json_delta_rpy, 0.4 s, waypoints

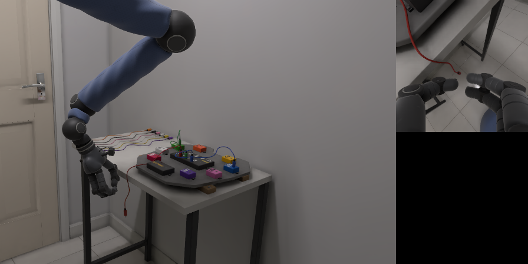R 493 -358 778, 34 -35 -87, -92 -32 -23, 14, tips 0 -19 159, 15 18 160, -15 17 160. Base. Camera -452 -1097 1335, 88 39 -27, 42 -90 6

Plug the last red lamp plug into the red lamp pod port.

{"arm": {"position": {"x": 1.4, "y": -1.6, "z": -97.9}, "rotation": {"roll": -1.2, "pitch": 0.4, "yaw": 2.0}, "thumb": {"thumb_x": 0.0, "thumb_y": -0.9, "thumb_z": -0.7}, "index": {"index_x": 0.0, "index_y": 0.8, "index_z": -0.2}, "middle": {"middle_x": 0.0, "middle_y": 0.4, "middle_z": 0.6}}, "base": {"forward": 0.1, "left": 0.0, "turn_left": 0.0}}
